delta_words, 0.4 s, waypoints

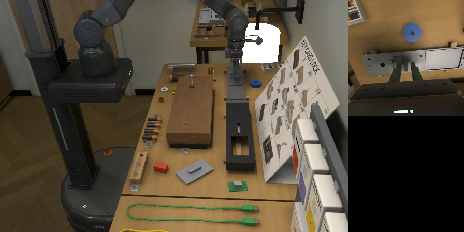R 204 678 1281, 0 100 -1, -12 -1 -99, 26. Camera 721, -4 56 83, 100 8 0

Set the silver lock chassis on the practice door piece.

R left 1 down 3 tipaway 0 close 26
